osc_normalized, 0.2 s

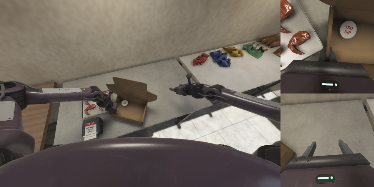R 552 -274 974, 66 25 -71, 35 -94 0, 78. L 436 212 846, 20 -6 -98, -26 -97 0, 9. Base. Head 0 57. Camera 125 -1 1555, 54 0 -84, 0 -100 0

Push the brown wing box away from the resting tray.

[0.000, 0.000, 0.000, 0.000, 0.000, 0.000, -0.41, -0.014, -0.042, 0.011, 0.001, 0.001, 0.042, 0.99, 0.000, 0.000, 0.000, 0.000, 0.000]
